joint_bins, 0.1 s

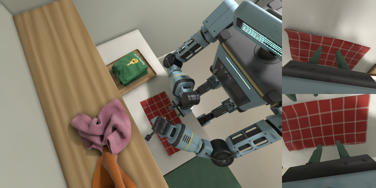R joints 58 9 -63 113 -149 115 66, 372 -7 88, 18 0 -98, 13 -99 3, 47. L joints 76 9 -57 76 -125 104 57, 514 41 90, -10 -5 -99, 6 -100 5, 46. Torso joints 452. Base. Camera 670 117 1044, -15 -31 -94, -91 42 0

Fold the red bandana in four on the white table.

128 125 127 124 132 127 135 108 128 125 126 124 129 129 127 106 128 128 128 128
